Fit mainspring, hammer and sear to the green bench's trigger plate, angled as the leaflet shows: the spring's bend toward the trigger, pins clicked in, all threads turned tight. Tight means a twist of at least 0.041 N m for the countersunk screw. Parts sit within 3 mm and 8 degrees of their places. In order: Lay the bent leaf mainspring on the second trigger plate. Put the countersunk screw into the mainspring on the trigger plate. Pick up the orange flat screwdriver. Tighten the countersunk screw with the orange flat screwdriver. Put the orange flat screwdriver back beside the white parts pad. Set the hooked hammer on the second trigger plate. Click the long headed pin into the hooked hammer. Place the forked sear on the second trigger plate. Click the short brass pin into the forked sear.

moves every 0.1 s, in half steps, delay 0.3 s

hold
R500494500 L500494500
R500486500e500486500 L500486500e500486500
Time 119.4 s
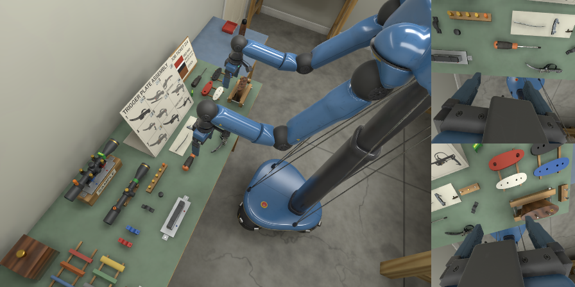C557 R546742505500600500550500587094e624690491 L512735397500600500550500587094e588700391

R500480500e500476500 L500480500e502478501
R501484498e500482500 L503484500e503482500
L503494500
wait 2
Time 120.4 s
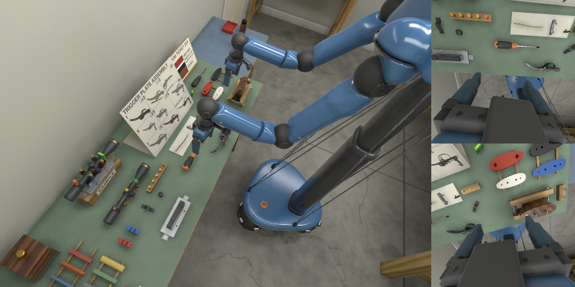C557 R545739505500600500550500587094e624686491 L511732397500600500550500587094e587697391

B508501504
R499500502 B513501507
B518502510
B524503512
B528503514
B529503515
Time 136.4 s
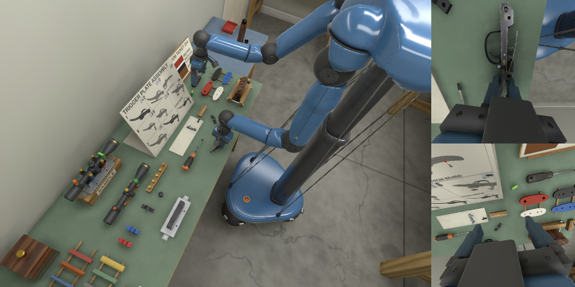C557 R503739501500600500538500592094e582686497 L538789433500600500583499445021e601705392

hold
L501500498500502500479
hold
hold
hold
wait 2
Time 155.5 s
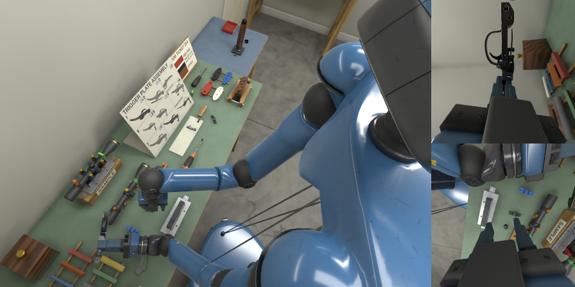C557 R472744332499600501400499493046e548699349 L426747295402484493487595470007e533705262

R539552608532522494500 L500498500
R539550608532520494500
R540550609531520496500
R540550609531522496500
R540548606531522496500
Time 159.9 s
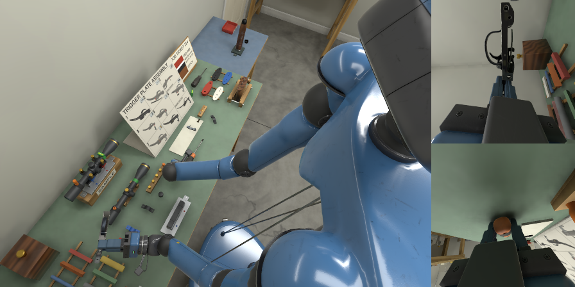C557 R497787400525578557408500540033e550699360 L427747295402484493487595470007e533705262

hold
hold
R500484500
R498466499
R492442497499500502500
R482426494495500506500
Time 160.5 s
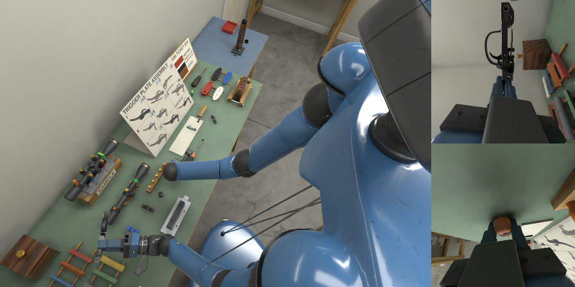C557 R497787400525579556408500540033e550700360 L427747295402484493487595470007e533705262

R451424488489500517500
R423428479483500525500
R408430475478500529500
R407430474477500530500
R408426472476500532500
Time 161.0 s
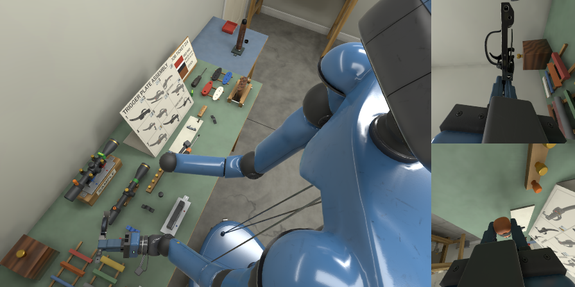C557 R489770398517585551409494540033e557702359 L427747295402484493487595470007e533705262

R412422470474498531500
R417418467474494531500
R422416463473492532500
R427412457471490531500
R434408452468486529500
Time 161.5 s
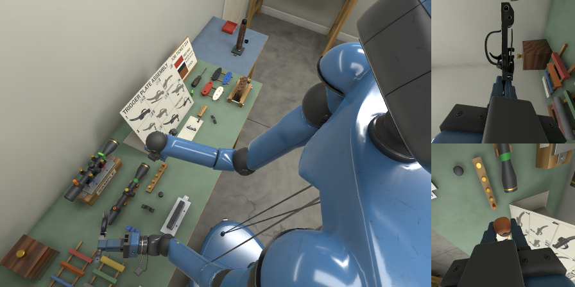C557 R463749390489595529412477542033e549699361 L426747295402484493487595470007e533705262

R441406445465482529500
R450406437463478529500
R467410422454472528500
R485418408442466523500
R516446397431460515500
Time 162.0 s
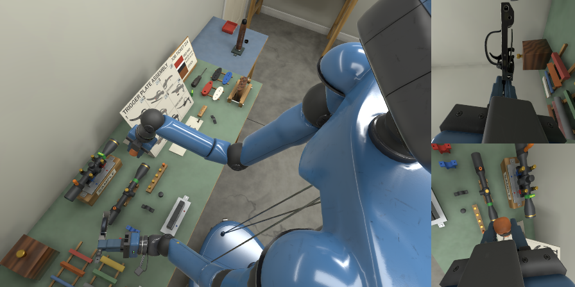C557 R444724377460592496415465540033e542696364 L427747295402484493487595470007e533705262

R547480392422458506500
R570516408418466495500
R581544426421474485500
R576566447432482481500
R561584466448490483500
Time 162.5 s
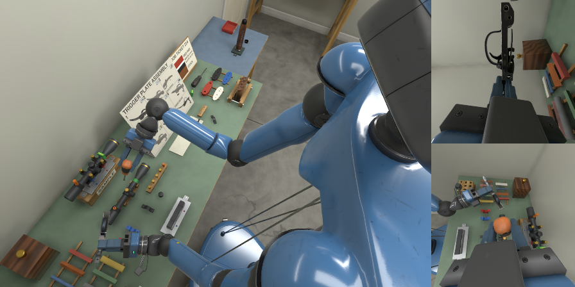C557 R447709350460561432408474531033e543696368 L427747295402484493487595470007e533705262

R537596481471496488500
R513598493489498494500
R504588498
R502570501
R502554501
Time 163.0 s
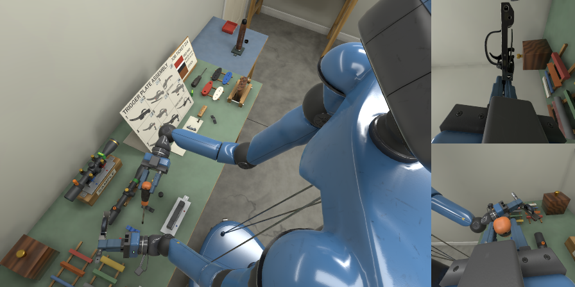C557 R462731339475525407403500526033e551699367 L427747295402484493487595470007e533705262

R503538500
R503520500
hold
hold
hold
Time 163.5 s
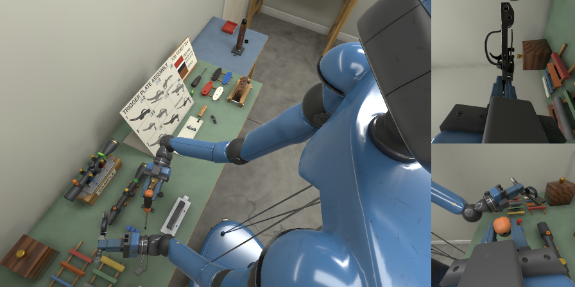C557 R462747339475525406403500526033e544696370 L427747295402484493487595470007e533705262

hold
R500508500
R500514500506500499500
R501512498521500496500
R501506498537500491500
R501506498544500488500
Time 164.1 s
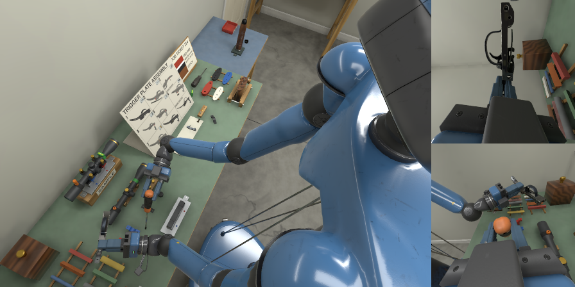C557 R462748339475525406403500526033e544696370 L427747295402484493487595470007e533705262

R498504499546502490500
R498504499544502491500
R499506502543502490500 L498500499
R499506502542500492500
R500504503539500492500
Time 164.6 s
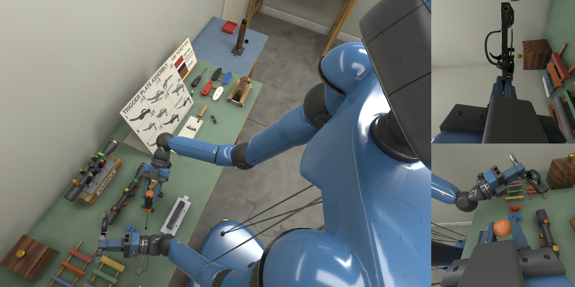C557 R463749339479555419403501525034e549699366 L427747295402484493487595470007e533705262

R500504503533502493500
R499506504530502493500
R501506506528500493500
R502504504524500495500
R500502503514500498500
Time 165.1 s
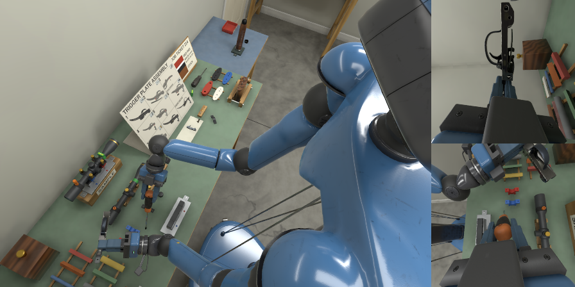C557 R463750340486582444403501526034e550699361 L427747295402484493487595470007e533705262

hold
hold
hold
R498490499502500501490
R498478499
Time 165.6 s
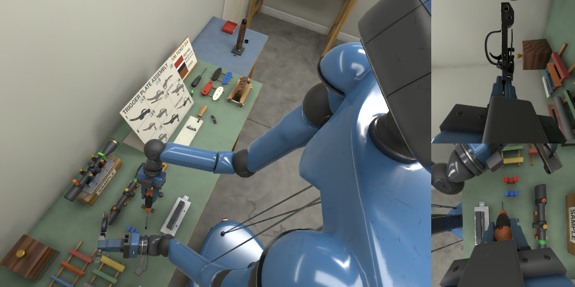C557 R463751341490590458403501526033e549699359 L427747295402484493487595470007e533705262

R501472498
R501474498
R501482498
hold
hold
